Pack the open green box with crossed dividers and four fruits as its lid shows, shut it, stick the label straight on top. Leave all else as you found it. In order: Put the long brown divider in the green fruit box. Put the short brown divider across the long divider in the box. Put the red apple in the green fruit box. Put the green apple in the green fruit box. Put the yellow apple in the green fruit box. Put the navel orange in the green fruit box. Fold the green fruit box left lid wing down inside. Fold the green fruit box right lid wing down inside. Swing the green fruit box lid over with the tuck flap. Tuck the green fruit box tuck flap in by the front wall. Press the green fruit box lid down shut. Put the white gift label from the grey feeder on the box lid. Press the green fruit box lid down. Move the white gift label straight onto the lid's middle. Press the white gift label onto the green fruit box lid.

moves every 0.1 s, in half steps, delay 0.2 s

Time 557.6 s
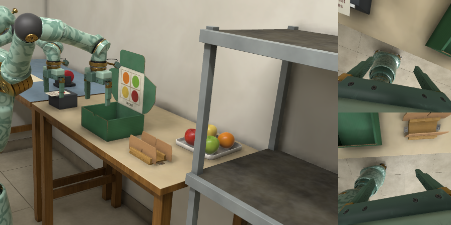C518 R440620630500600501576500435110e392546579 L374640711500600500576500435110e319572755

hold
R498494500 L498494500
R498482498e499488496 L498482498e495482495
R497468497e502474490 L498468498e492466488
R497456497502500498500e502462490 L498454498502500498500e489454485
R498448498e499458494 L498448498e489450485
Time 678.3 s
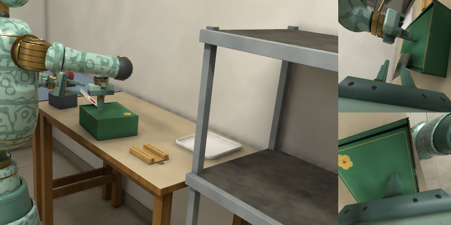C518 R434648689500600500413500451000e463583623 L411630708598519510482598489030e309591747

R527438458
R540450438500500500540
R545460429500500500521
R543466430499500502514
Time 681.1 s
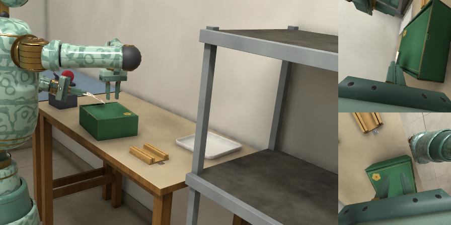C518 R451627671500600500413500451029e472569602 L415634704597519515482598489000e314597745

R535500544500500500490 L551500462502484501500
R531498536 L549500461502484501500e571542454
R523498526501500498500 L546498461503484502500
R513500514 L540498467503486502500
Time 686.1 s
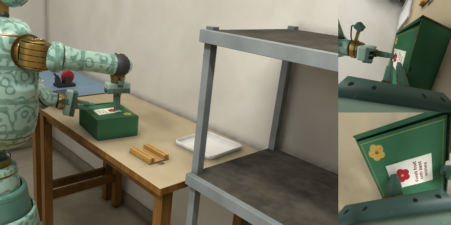C518 R451648700500600500413500451000e460581629 L427644686592521534482598490010e337619726

R461498475 L451460563501500498507e441452554
R469508481 L446456567e434442557
R488514492 L450458565500500500503
L462468551
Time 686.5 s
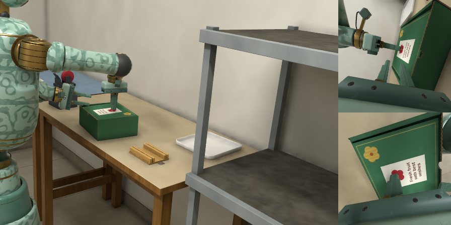C518 R447647697500600500413500451000e461581627 L419638696592521534482598490027e328612735

L476478535
R501498498 L489490516
R497492498
R480492486 L500498500
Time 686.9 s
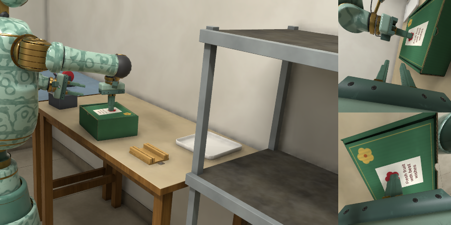C518 R445648696500600500413500451000e462582626 L411630707592521534482598490030e316602743

R463498477
R472508481
R488514492
hold
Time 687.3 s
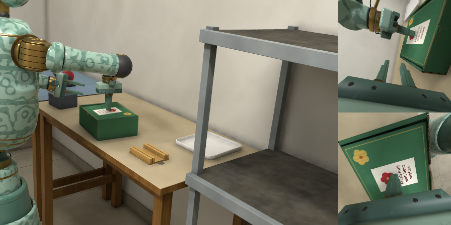C518 R441647693500600500413500451000e462582625 L410630708592521534482598490030e315601743

hold
R500498500
R496492499
R477492487 L500500500
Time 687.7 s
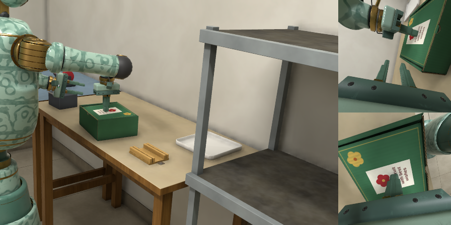C518 R440648692500600500413500451000e462582624 L410630708592521534482598490030e315601743

R461498475
R470508480
R490512493
R500510500
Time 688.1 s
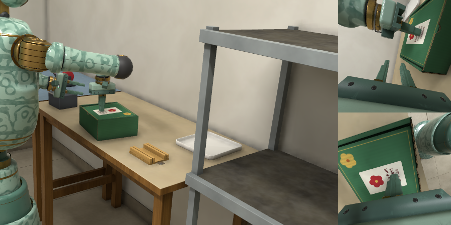C518 R435648689500600500413500451000e463582624 L410630708592521534482598490030e315601743

hold
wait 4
L501500503
hold
hold
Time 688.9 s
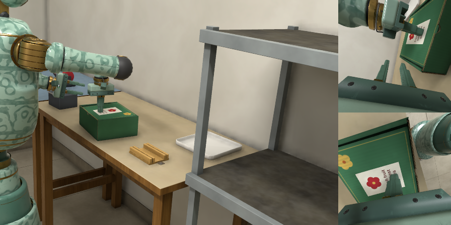C518 R434649689500600500413500451000e463583623 L410630708592521534482598490030e315601743

hold
R502488501
R503468499500500500510
R506446492500500500508
R512434479500500500520
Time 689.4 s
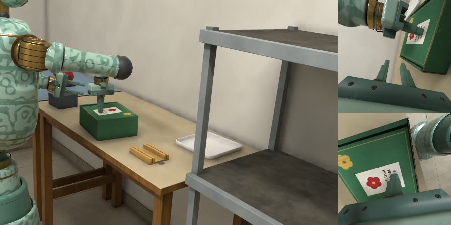C518 R434648689500600500413500451000e463582624 L410630708592521534482598490030e315601743

R527438458
R540450438500500500540
R545460429499500502522
R543466430499500502510
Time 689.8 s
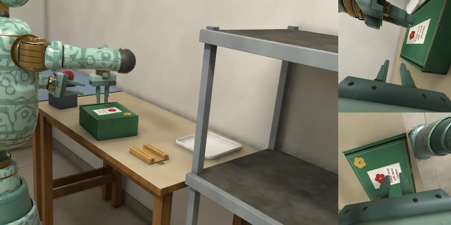C518 R438636684500600500413500451030e467574618 L410630709592521534482598490030e315601743

R532474447
R519484465
R510494482
hold
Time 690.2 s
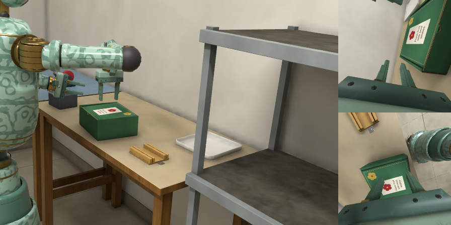C518 R446628670500600500413500451060e472569602 L410630708592521534482598490030e315601743

hold
hold
hold
hold
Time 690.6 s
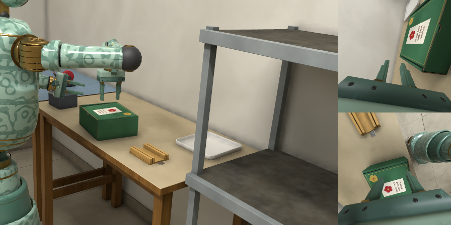C518 R447627668500600500413499451060e472569600 L410630708592521534482598490030e315601743

hold
hold
hold
hold
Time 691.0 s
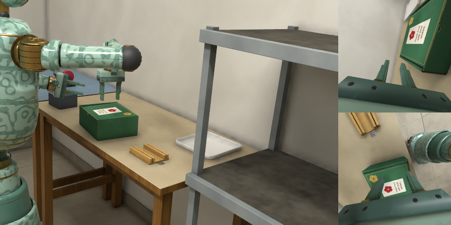C518 R447627668500600500413499451060e472569600 L410630708592521534482598490030e315601743

hold
hold
hold
hold
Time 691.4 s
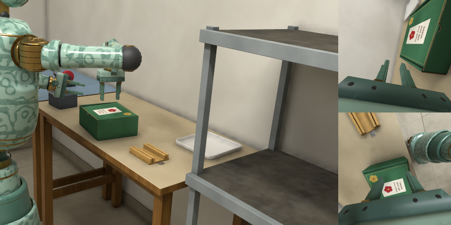C518 R447627668500600500413499451060e472569600 L410630708592521534482598490030e315601743

done
